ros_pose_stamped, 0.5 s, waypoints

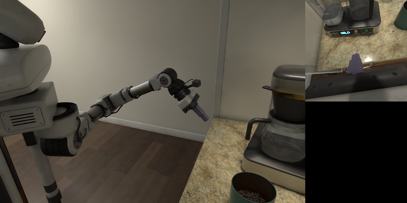R 773 -17 118, 53 -46 -71, -68 -73 -4, 0. Camera 355 -624 490, 29 88 -38, 94 -33 -5
pose: {position: {x: 0.7731, y: -0.0174, z: 0.1183}, orientation: {x: 0.858, y: -0.345, z: 0.359, w: 0.124}}
gripper: {position: 0.0000}

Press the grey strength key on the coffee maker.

pose: {position: {x: 0.8480, y: -0.0912, z: 0.0633}, orientation: {x: 0.831, y: -0.423, z: 0.324, w: 0.160}}
